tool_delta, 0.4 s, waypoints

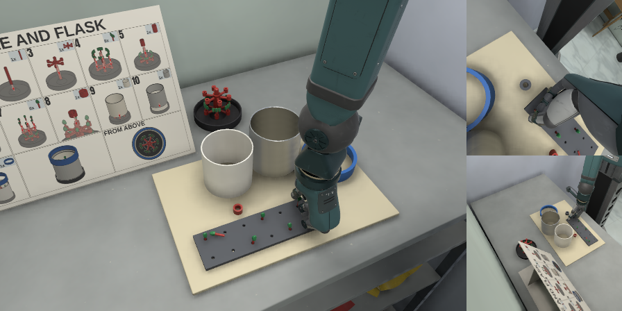R 116 547 400, -29 80 53, 38 60 -70, 2, tips 21 23 126, 20 40 113, 6 40 64. Base. Camera 573, 0 72 70, 100 1 0

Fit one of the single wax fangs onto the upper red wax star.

R500493492500500501498t501505499i500500501m500500500 B500500500
